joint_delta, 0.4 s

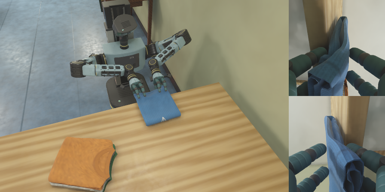R joints 125 27 -104 118 -148 78 101, 558 -17 813, 99 10 -9, -9 0 -100, 24, tips 19 -21 131, 19 19 130, -19 19 130, -19 -19 130. L joints 146 42 -126 129 -148 62 108, 557 112 815, 99 -11 -8, 8 0 100, 27, tips 18 23 131, 19 -21 130, -19 -21 130, -19 20 130. Torso joints 248. Base. Camera 1091 -178 1567, -57 19 -80, 30 95 1

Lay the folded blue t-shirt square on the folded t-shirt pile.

R500502503500507499498488t500507498i500490498m500491498r500509498 L500499503497510497498473t500476491i500532485m500533484r500467484
